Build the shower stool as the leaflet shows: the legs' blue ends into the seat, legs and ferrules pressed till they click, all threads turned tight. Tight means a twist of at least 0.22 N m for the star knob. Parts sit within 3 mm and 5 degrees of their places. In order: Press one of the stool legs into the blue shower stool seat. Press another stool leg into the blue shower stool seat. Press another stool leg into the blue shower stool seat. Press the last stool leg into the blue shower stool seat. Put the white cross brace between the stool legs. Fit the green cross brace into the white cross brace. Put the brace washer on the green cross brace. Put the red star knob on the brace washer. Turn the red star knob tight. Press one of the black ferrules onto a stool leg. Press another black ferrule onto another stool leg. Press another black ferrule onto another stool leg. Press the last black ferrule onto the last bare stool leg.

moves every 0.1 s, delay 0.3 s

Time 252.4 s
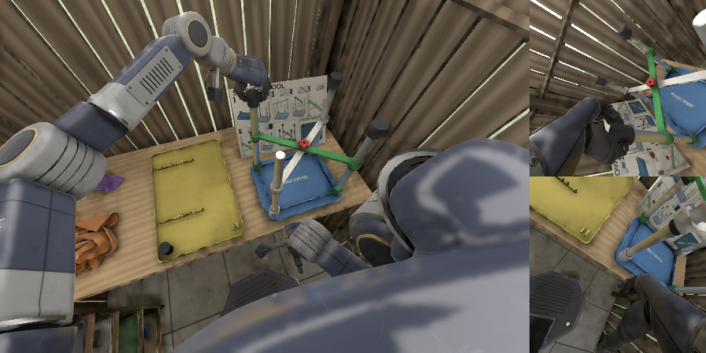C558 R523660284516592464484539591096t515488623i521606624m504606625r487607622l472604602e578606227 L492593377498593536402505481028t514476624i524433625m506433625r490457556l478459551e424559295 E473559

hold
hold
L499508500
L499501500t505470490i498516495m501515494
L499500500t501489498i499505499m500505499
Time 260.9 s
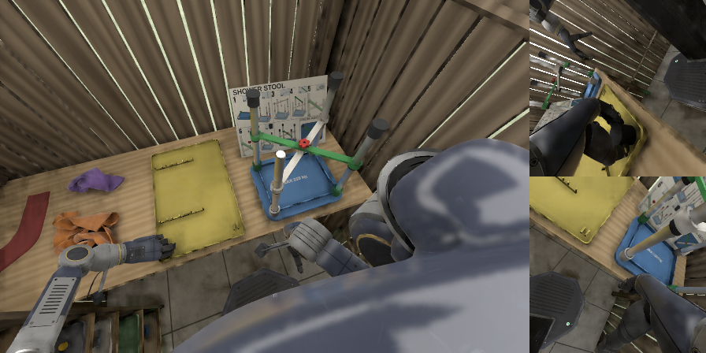C558 R523660285516592464484539591096t515488623i521606624m504606625r487607622l472604602e578606228 L413683292508591540401511496030t515478624i524432625m506433626r490460561l479460555e400610206 E473559

L502472501l500499498
L505462504t500486497m500507498r500499498l500499498e491488492
L511458508500499500500i499506498r500499498e489487496
L518457514l500499499e489489502
L523457519500499500500t501486497m499508497r499499499e488491509
L525456522499498500500t501485497r499499499
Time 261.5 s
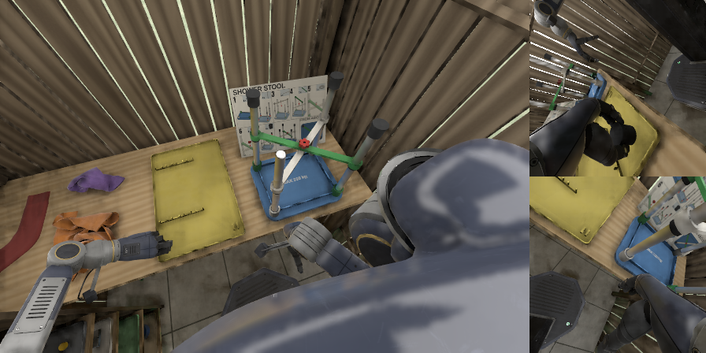C558 R523660285516592464484539591096t515488623i521606624m504606625r487607622l472604602e578606228 L414673293508591540401510496030t515478624i524432625m506434625r490459558l479460552e398608203 E473559

L526456522
L526456522500499501500
L526456521500498500500e485486525
L525457521500498500500e484484529
L525457521e486483533
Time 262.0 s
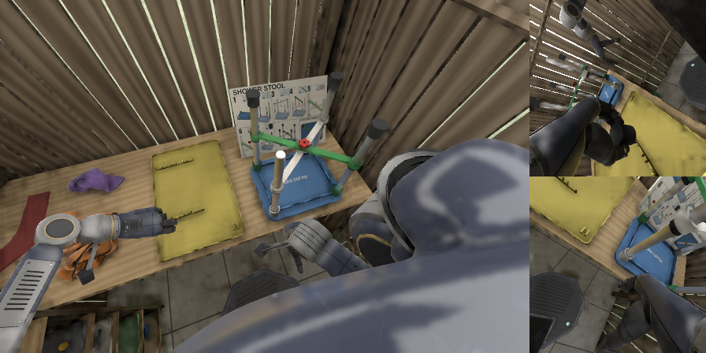C558 R523660285516592464484539591096t515488623i521606624m504606625r487607622l472604602e578606228 L425649303507592539401510494030t515478624i524433625m506434625r490458556l478459551e391602209 E473559

L526456522500498500500e488482536
L526456521e490479538
L526457521500498500500e492476539
L526456521e495474540
L526456521500499500500e499472542
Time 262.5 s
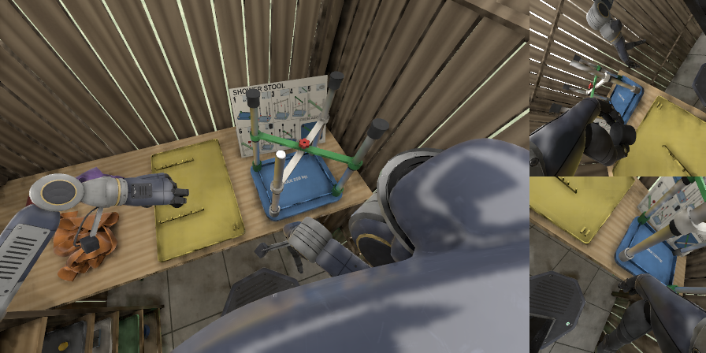C558 R523660284516592464484539591096t515488623i521606624m504606625r487607622l472604602e579606227 L439625315505592538401509491030t515478624i524433625m506434625r490458556l478459551e383593226 E473559

L525456521500498500500e502472540
L525456521e505469539
L526457520500499500500
L529458519500498500500
L533460517500498500500
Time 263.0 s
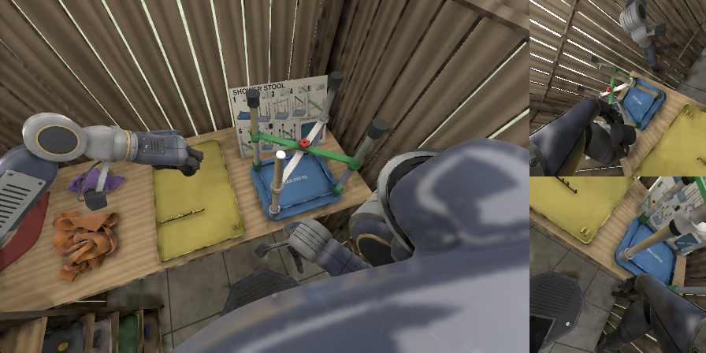C558 R523660284516592464484539591096t515488623i521606624m504606625r487607622l472604602e578606227 L452601327503593537401508487030t515478624i524433625m506434625r490458556l478459551e381578249 E473559

L539466510500498501500e519469533
Re500500500 L545474502e520470529
L550484494500498500500e521477526
L552493488500498500500e523483524
L552498483e524484522
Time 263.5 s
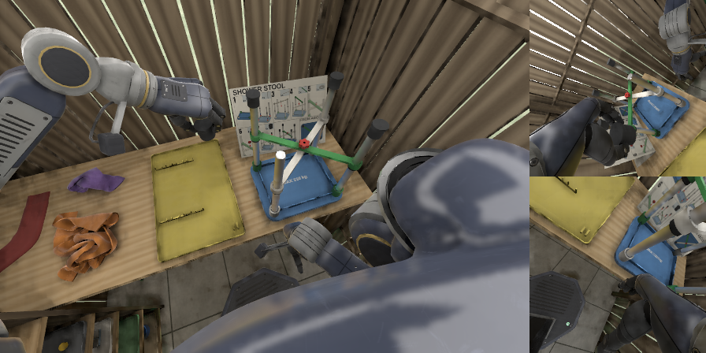C558 R523661284516592464484539591096t515488623i521606624m504606625r487607622l472604602e579606227 L469580336501593536402508484030t515478624i524433625m506434625r490458556l478459551e389561269 E473559

L551503481500499500500e524486520
L545508482500498500500e524489518
L538512484e522493515
L527514489
L515515493
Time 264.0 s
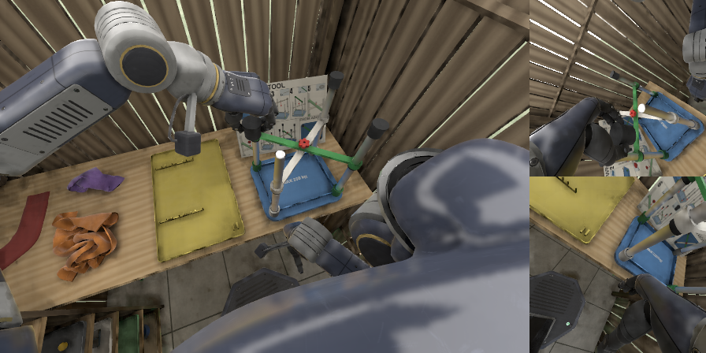C558 R523660284516592464484539591096t515488623i521606624m504606625r487607622l472604602e578606227 L497576330500593536402507482030t515478624i524433625m506434625r490458556l478459551e402549282 E473559

L506510495
hold
hold
hold
L500499499
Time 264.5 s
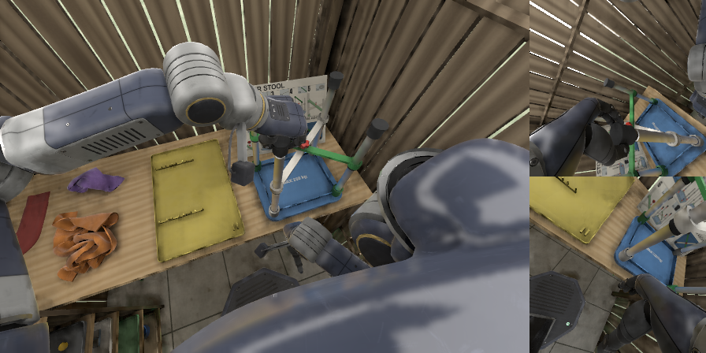C558 R523660284516592464484539591096t515488623i521606624m504606625r487607622l472604602e578606227 L510583325499593536402507480030t515478624i524433625m506434625r490458556l478459551e409549287 E473559

hold
hold
L499500498
hold
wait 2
L500504499i498506499m501509497r500499500
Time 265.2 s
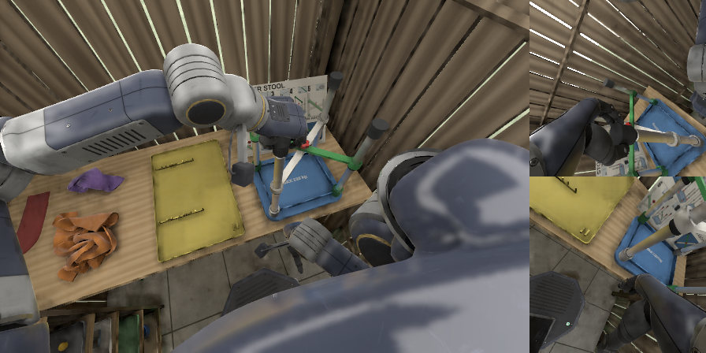C558 R523660284516592464484539591096t515488623i521606624m504606625r487607622l472604602e578606227 L510583325499593536402507481030t515478624i524433625m506434625r490458556l478459551e409549287 E473559

L501509500500499501500
L501510499
L500508499
hold
L500501498
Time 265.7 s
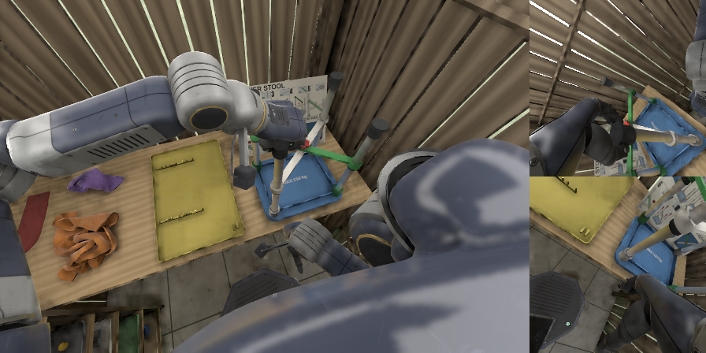C558 R523660284516592464484539591096t515488623i521606624m504606625r487607622l472604602e578606227 L510586325498593536402506480030t515478624i523432625m507434625r490457556l478459551e410550288 E473559

hold
hold
L499506499t501481495i499509498m499510496
L499512499t502469490i499515496m498516493r500500501
L500513499t504461485i498519494m498520491
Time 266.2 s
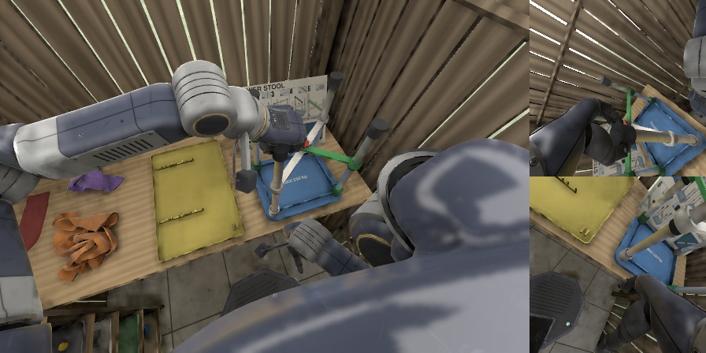C558 R523660284516592464484539591096t515488623i521606624m504606625r487607622l472604602e578606227 L510587325498593536402506480030t515478624i523432625m507434625r490457556l478459551e410551288 E473559

L500511499r500501500e500503500
L500510498t504461484i497520493m499521490r500500499e498500499
L499510498e498502499
L499513499500500501500e499507500
L499516500
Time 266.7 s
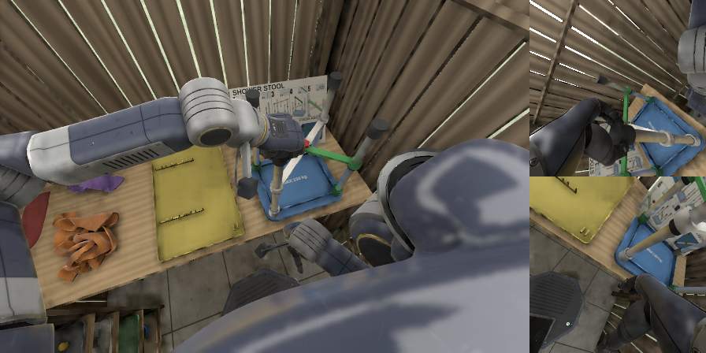C558 R523660284516592464484539591096t515488623i521606624m504606625r487607622l472604602e578606227 L510593325499593536402506480028t514477624i523433625m506434625r490457557l478459551e409554288 E473559

L499516500m501520492
hold
hold
hold
L498506500
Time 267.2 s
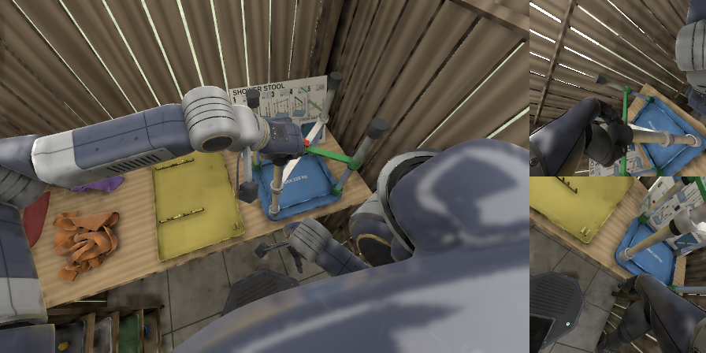C558 R523660285516592464484539591096t515488623i521606624m504606625r487607622l472604602e578606228 L510595326499593537402507480028t512477624i523434625m505435625r490457556l478459551e409554288 E473559

L498500500t505470490i499514496m500515494
L499500500t501489498i500505499m500506498
Lt499501500i499500500m500499500
Lt499502500i499498500m500498500
Lt499503500i499497500m500497500
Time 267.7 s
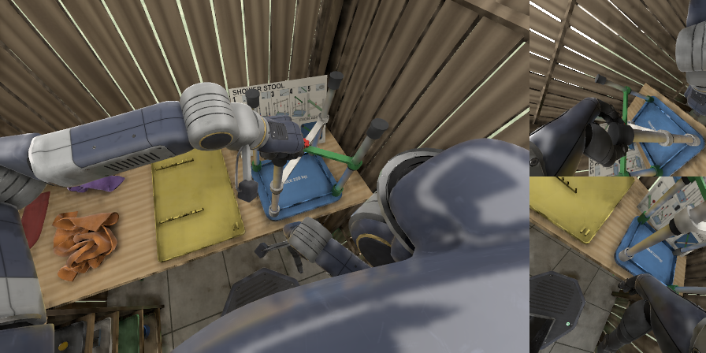C558 R523660284516592464484539591096t515488623i521606624m504606625r487607622l472604602e578606227 L510594325498593536402506480028t513477624i524433625m506434625r490457556l478459551e409554288 E473559

Lt500504500i499496500m500497500
Lt501510500i500487500m500486499r500502503l500500503
Lt502507500i500487500r500503504l500501503
Lt502505500i501493500m501491500r500501505l501503504
Lt502501500m501498500r500501503l501502505
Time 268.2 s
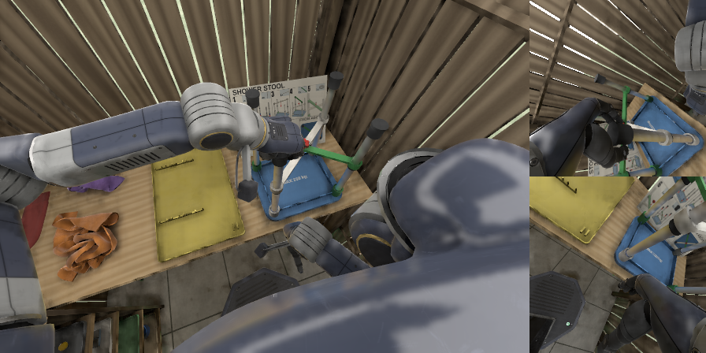C558 R523660284516592464484539591096t515488623i521606624m504606625r487607622l472604602e578606227 L510594325498593536402506480038t512482624i523428625m505430626r490457556l478459551e409554288 E473559

L500497498r500500502l500500503
L500486499m500501500r500500502l500499503
L498474499t501504500i500496500m500496500r500500502l500500502
L490471501500498500500t500508500i500492500m500492500r500500502e493484495
L480474503500496499500r500500502
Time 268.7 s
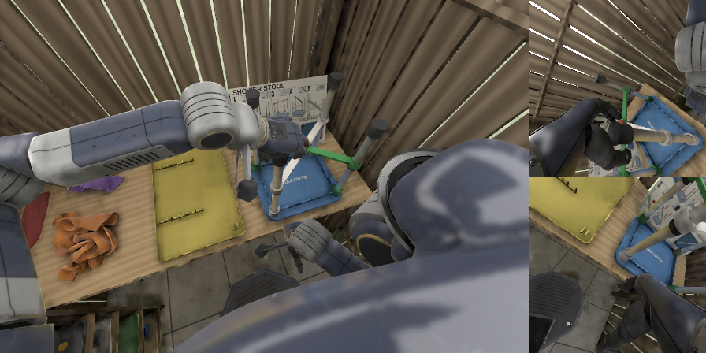C558 R523660284516592464484539591096t515488623i521606624m504606625r487607622l472604602e578606227 L510593325498593536402506480054t514488624i524419625m506419625r490460562l478461557e409554288 E473559

L467484506501493499500r500500502
L455494508501491499500r500500502
L450500509500490499500e466507473
L451503508500490498500e469505471
L452507507501490498500
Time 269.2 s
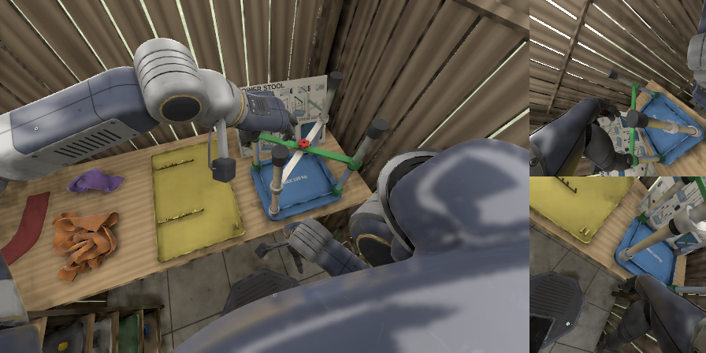C558 R523660284516592464484539591096t515488623i521606624m504606625r487607622l472604602e578606227 L499581328496593537404507472069t514495624i524411625m506411625r490460565l478461559e403548284 E473559

L453513506501489499500
L456519505501489499500
L458523504500490499500
L462524503500491499500e483516471
L467523502501491499500
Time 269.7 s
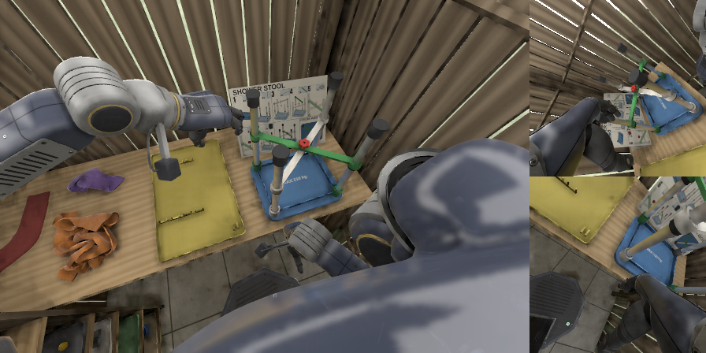C558 R523660284516592464484539591096t515488623i521606624m504606625r487607622l472604602e578606227 L472586333492593536412511454070t514496624i524411625m506411625r490460566l478461559e387554268 E473559

L474518501501493500500
L482513501500495500500
L492506500
L499502499
hold
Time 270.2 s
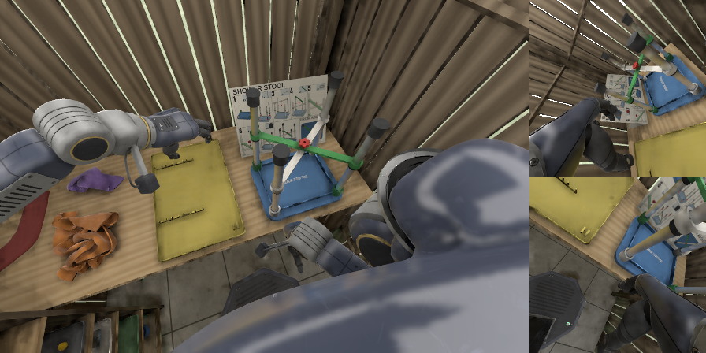C558 R523659284516592464484539591096t515488623i521606624m504606625r487607622l472604602e579606227 L454597334489593536420513441070t514496624i524411625m506411625r490460566l478461559e380562254 E473559

hold
hold
hold
hold
hold
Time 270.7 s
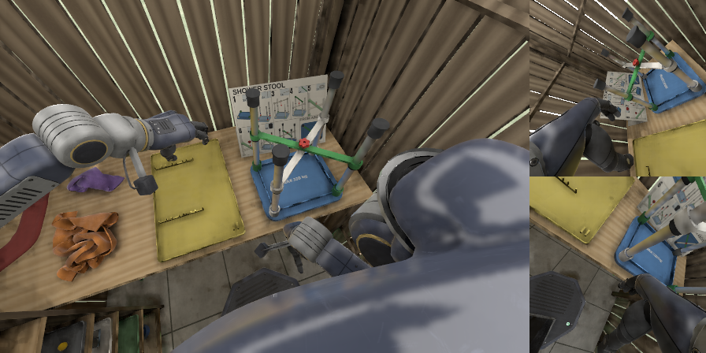C558 R523660284516592464484539591096t515488623i521606624m504606625r487607622l472604602e578606227 L452598334488593535421513440070t514496624i524411625m506411625r490460566l478461559e379564252 E473559

hold
hold
hold
hold
hold
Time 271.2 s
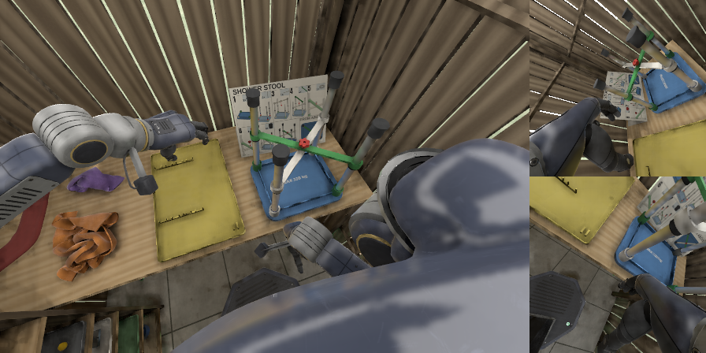C558 R523660284516592464484539591096t515488623i521606624m504606625r487607622l472604602e578606227 L452598334488593535421513440070t514496624i524411625m506411625r490460566l478461559e379564252 E473559

done
